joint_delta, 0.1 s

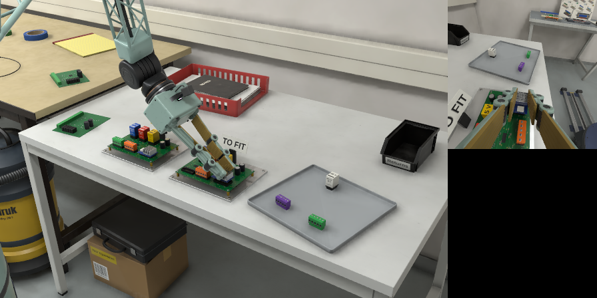R joints -17 59 107 -63 55 -17, 741 -42 70, 1 -77 -64, -100 -1 0, 27. Torso joints 145. Camera -171 -748 753, 70 53 -48, 60 -80 -3

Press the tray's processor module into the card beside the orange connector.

R500506498497499504473
